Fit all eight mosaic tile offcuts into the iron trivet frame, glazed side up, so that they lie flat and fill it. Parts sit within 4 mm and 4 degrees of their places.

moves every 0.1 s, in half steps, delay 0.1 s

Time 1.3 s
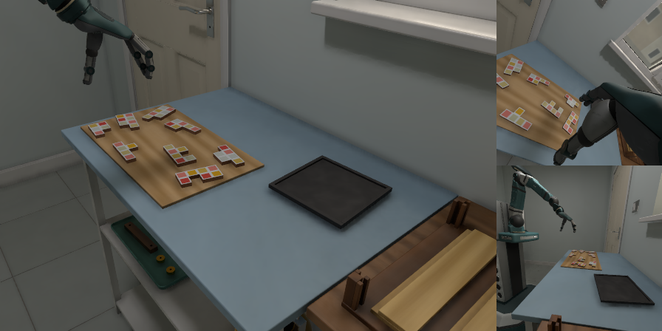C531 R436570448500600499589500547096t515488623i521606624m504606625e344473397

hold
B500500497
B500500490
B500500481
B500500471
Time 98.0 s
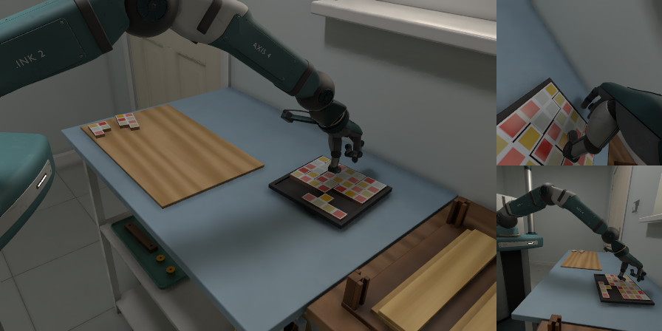C531 R560621446515598485573500569033t516514609i516580609m507544566e465525396

Rm500501505
R484492505500496500500t500499502i500501502
R455478518498492498500
R424472528496484496500m500500501
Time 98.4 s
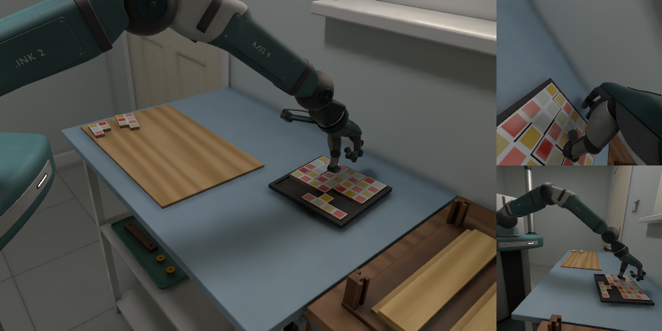C531 R557620447516598484571500570033t516514609i515580610m507544573e463520397

R401476538496478494500
R387484545494474495500
R383488548494474497500
R380492548496472494500
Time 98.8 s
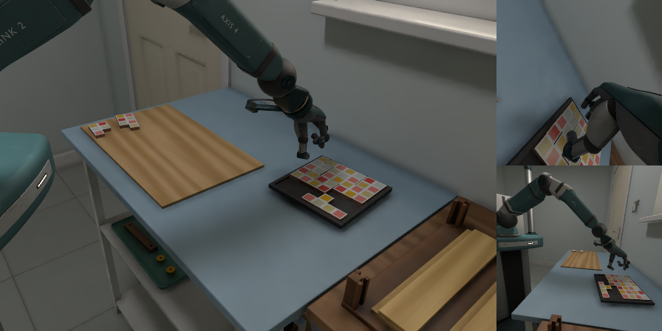C531 R535615455523596484558499581034t516513610i515581611m506544574e451506400

R380494548496472494500
R380496548496472494500
R380498550496470494500
R378500550496470494500
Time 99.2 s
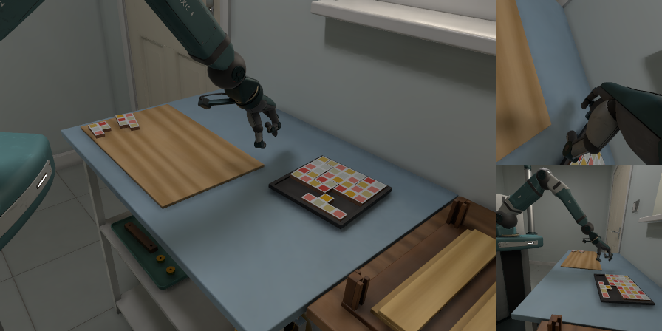C531 R513614464530594487542499591034t516513610i515581611m506544574e442499402

R378500550498468494500
R380500548497468492500
R380502548498468494500
R378504550500468494500
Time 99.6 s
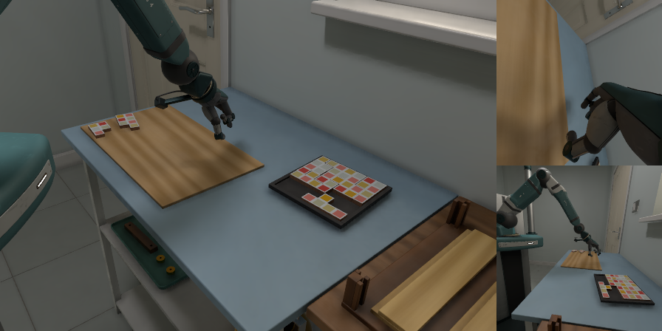C531 R487613474538592493519500598034t516513610i515581611m506544574e431494406

R376506550499466492500
R378504548499466492500
R378506548502468494500
R378508548502468494500
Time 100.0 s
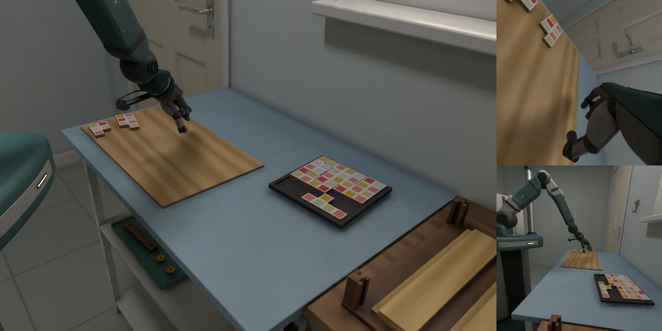C531 R458614485545589504491500600034t516513610i515581611m506544574e418492411

R376510548502466494500
R376510548502466494500
R378512548503466494500
R377516546503468494500
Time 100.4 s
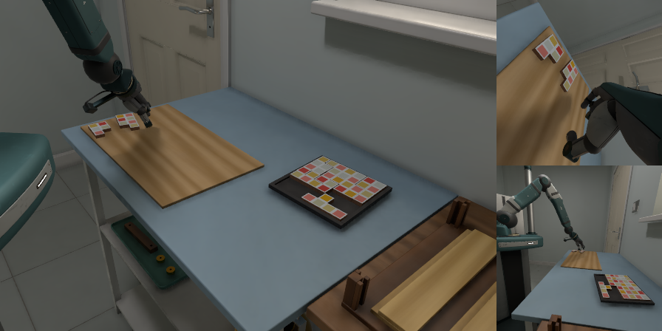C531 R432616495547586516467501594034t516513610i515581611m506544574e408494417

R377520546503468494500
R393524541503472494500
R418528531504480496500
R447524518504488500500
